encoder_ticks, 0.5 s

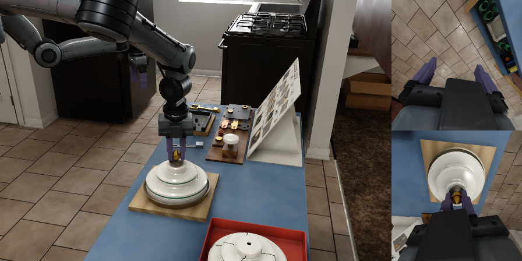R joints 87 56 -118 95 -59 -4 -115, 452 -374 135, 0 0 -100, -89 45 0, 24. L joints 28 1 1 71 5 -99 -7, 589 271 129, 0 0 -100, 0 -100 0, 94. Torso joints 571. Base. Camera 45 -1206 684, 44 78 -45, 87 -49 1
3039,2687,701,3127,1372,2004,736,24,2370,2064,2057,2856,2109,918,1972,94,571,0,0,2048

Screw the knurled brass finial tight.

2968,2703,803,3121,1331,1972,1473,0,2369,2064,2057,2855,2109,919,1972,94,572,0,0,2048
